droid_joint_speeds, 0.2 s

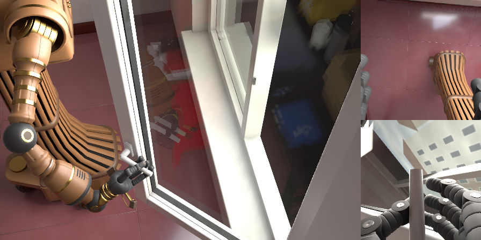R joints -48 68 74 -119 -94 44, 347 -658 1126, 78 12 62, 50 48 -72, 4, tips 0 -10 142, 23 15 147, 0 12 146, -23 2 141. L joints -11 140 121 -49 56 -67, 435 370 1225, 0 0 -100, 0 -100 0, 126, tips 0 76 145, 23 -74 147, 0 -74 147, -23 -74 147. Torso joints 854. Camera 371 -1436 2415, 8 58 -81, 98 -17 -3

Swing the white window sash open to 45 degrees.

[0.03, -0.03, -0.05, -0.03, -0.02, 0.04, 0.89, 0.000, -0.021, 0.002, 0.000, 0.018, 0.000, 0.000, 0.022, -0.001, 0.000, 0.030, 0.004, 0.02, 0.00, 0.02, -0.01, 0.00, 0.02, 0.00, 0.000, 0.000, 0.000, 0.000, 0.000, 0.000, 0.000, 0.000, 0.000, 0.000, 0.000, 0.000, 0.000]
